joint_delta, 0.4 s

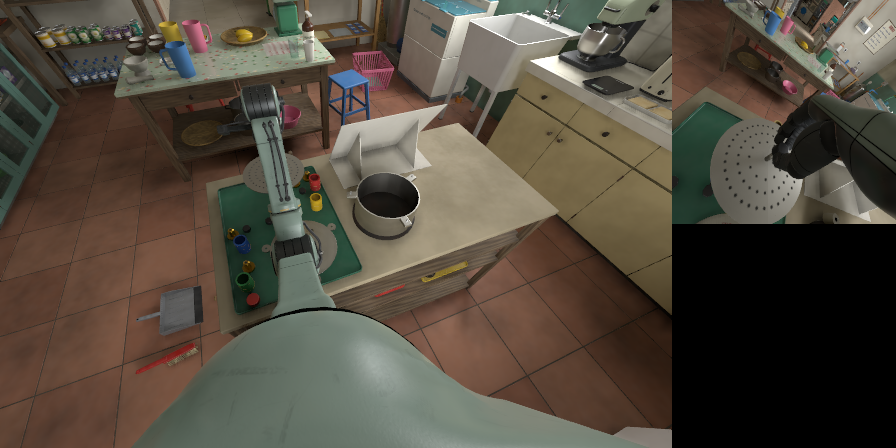R joints -6 45 95 -1 -103 2, 762 89 1035, 1 1 -100, 100 7 1, 15, tips 20 40 148, 31 73 150, 8 75 149, -14 52 67. Torso joints 573. Base. Head -9 54. Camera 103 -12 1544, 58 -10 -81, -16 -99 0

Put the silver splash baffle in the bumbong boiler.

R581471565500458491485t503528489i497485495m499488495r500500500 B500500500 E500500
